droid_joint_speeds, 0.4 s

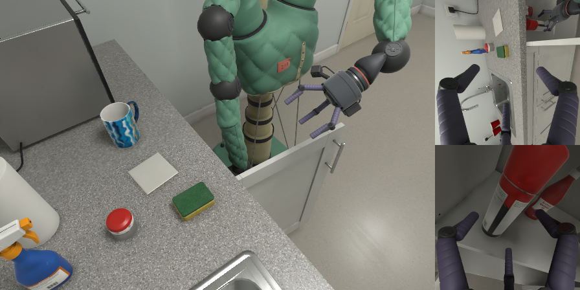R joints 52 94 45 22 38 -79 108, 300 -572 602, 0 -96 -27, -50 -23 84, 102. L joints -27 54 29 55 54 51 6, 515 -322 1077, -22 -82 -53, -37 57 -73, 102. Torso joints 337. Camera 848 -743 1575, -58 33 -75, 55 83 -6

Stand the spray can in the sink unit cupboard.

[-0.34, -0.35, 0.47, 0.26, 0.32, -0.33, 0.20, 0.00, 0.00, 0.00, 0.00, 0.00, 0.00, 0.00, 0.00, 0.00, 0.000]
